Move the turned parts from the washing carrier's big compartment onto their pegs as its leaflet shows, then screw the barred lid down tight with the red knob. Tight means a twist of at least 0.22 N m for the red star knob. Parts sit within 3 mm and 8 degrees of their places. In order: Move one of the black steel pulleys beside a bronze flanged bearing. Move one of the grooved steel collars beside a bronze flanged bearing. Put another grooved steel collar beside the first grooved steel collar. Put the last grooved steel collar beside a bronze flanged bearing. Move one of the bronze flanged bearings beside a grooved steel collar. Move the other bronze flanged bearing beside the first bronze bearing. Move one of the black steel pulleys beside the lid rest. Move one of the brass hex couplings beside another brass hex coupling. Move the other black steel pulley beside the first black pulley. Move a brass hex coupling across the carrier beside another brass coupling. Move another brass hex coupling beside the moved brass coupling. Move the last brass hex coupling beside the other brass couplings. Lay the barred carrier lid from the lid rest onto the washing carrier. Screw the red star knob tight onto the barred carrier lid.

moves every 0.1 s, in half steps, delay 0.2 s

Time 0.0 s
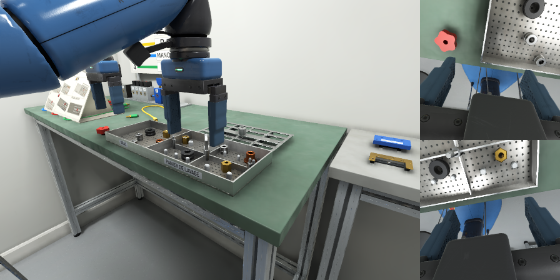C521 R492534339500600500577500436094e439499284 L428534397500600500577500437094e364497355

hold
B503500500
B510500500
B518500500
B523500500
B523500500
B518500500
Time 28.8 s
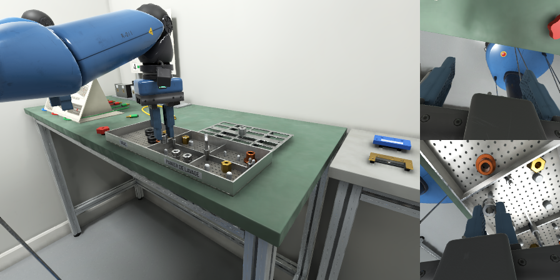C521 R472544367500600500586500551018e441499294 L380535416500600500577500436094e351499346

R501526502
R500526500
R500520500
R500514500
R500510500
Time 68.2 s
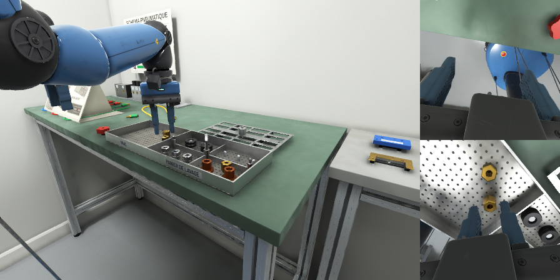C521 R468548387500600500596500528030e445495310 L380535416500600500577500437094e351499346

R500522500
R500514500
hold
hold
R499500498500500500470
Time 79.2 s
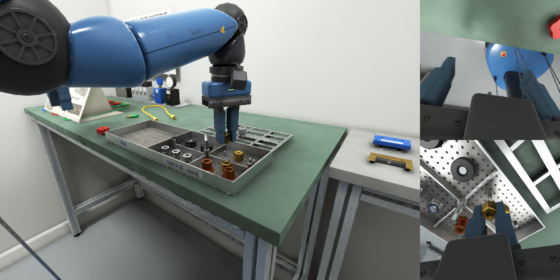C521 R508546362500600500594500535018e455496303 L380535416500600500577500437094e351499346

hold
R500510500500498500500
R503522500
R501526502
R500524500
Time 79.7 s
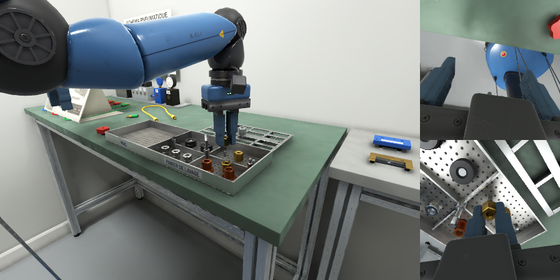C521 R508548362500600500593500536018e455496304 L380535416500600500577500436094e351499346

R499520498
R500516500
R500510500
R500506500
hold
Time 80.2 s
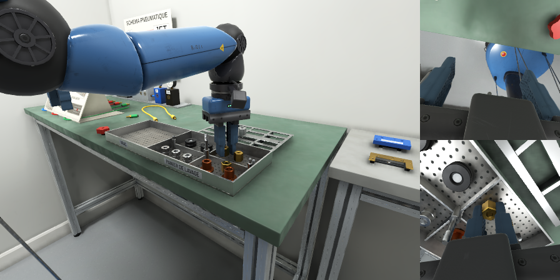C521 R508554363500600500593500536018e455496303 L380535416500600500577500436094e351499346

hold
hold
R500498500500500500510
R500498500500500500509
hold
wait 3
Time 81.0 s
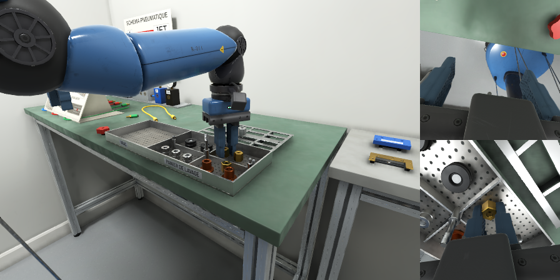C521 R508554363500600500593500536027e455496303 L380535416500600500577500437094e351499346

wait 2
R499488498
R499474498
R500462500
R500452500
R500442500
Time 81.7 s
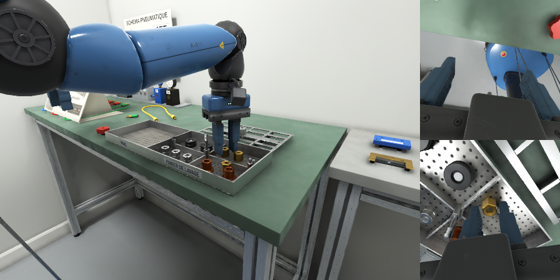C521 R508550362500600500593500536027e455496303 L380535416500600500577500437094e351499346

R501440494
R498448466500506500500
R496468434498512501500
R493512428498514501500
R494552438500512500500
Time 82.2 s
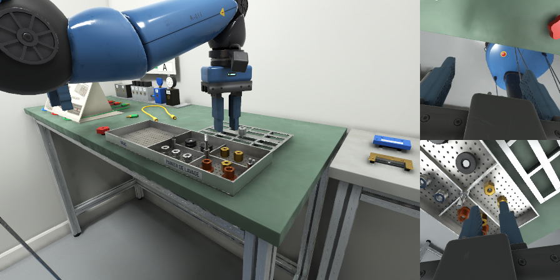C521 R508536358500600500594500533027e453497300 L380535417500600500577500436094e351499346

R497558464
R500544487500502500500
R502524499
hold
hold
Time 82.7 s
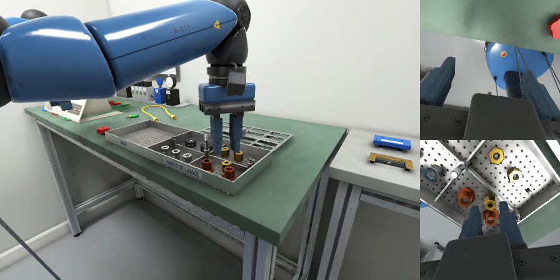C521 R507546347500600500596500526027e448498294 L380535416500600500577500437094e351499346

R499498498
hold
hold
R500502500500510500500
R498506501498516501500
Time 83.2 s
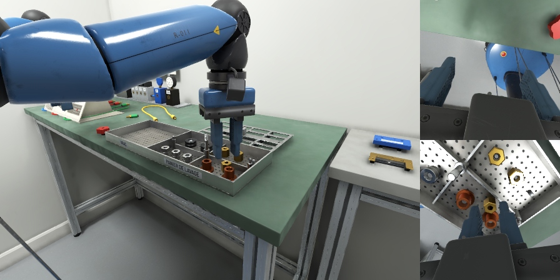C521 R507546347500600500596500526027e448498294 L380535416500600500577500436094e351499346

R497508500498512501500
R499510498
R499516498
R500516500
R500514500
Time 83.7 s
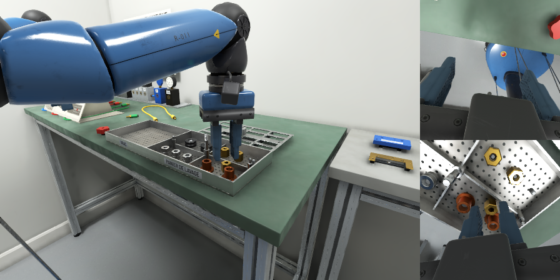C521 R507549347500600499598501518027e448498294 L380535416500600500577500436094e351499346

R500510500
hold
hold
R500500500502500499473
hold
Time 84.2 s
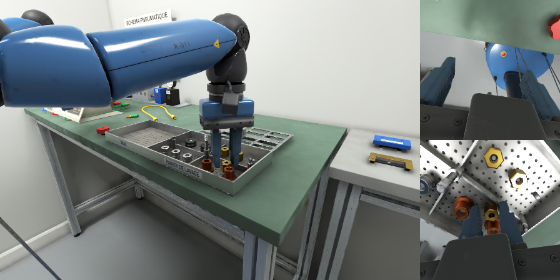C521 R507552347500600499598501518027e448498294 L380535416500600500577500437094e351499346

hold
hold
hold
hold
hold
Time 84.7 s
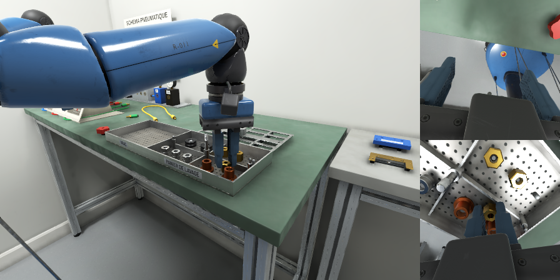C521 R507552347500600500598500518018e447498293 L380535416500600500577500436094e351499346

hold
R500488500
R500474500
R500460500
R504452502
R522456508498492501500
